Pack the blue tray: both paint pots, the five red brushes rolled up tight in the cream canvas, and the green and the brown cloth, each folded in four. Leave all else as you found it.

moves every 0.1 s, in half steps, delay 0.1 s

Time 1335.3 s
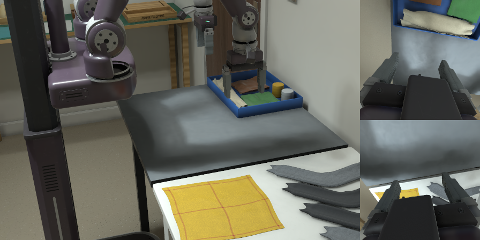C525 R541644595500600500596500527094e496533588 L515642699500600500527500404092e469533685

B499500500
B492500500
B480500500
B465500500
B452500500
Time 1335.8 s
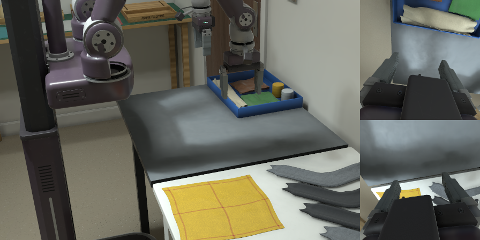C525 R535645594499600500596501527094e488533586 L509643698500600500527500404092e462533683

B442500500
B438500500
B438500500
B442500500
B449500500
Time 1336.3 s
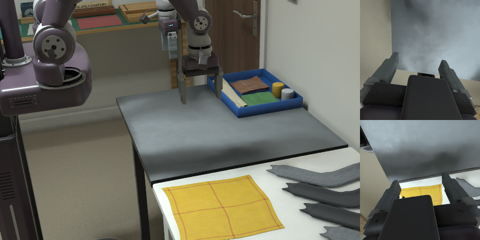C525 R504644585500600500596500527094e459533578 L477642689500600500527500404092e433533674

B460500499
B474500499
B489500500
hold
hold
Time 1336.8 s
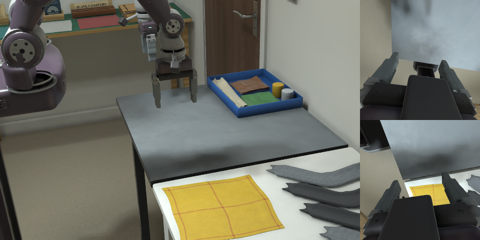C525 R492644581500600500596500527094e448533574 L466642685501600500527500404092e421533671

hold
hold
hold
hold
hold
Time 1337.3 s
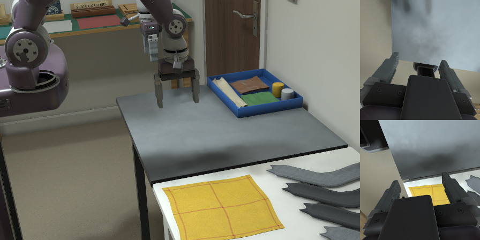C525 R492644581500600500596500527094e448533574 L466642686500600500527500404092e421533671

hold
hold
hold
hold
hold
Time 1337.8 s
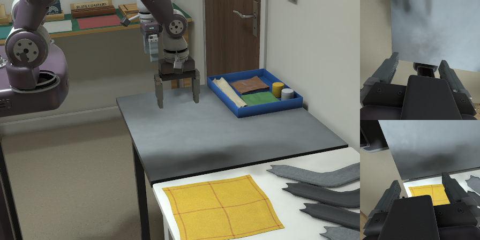C525 R493644582500600500596500527094e448533574 L466642686500600500527500404092e421533671

hold
hold
hold
hold
hold
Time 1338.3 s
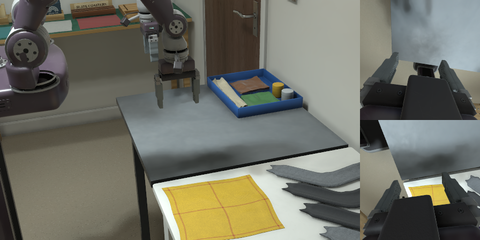C525 R493644582500600500596500527094e448533574 L466642686500600500527500404092e421533671

hold
hold
hold
hold
hold
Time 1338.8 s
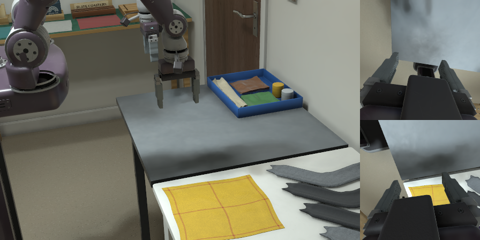C525 R493644582500600500596500527094e448533574 L466642686500600500527500404092e421533671

done
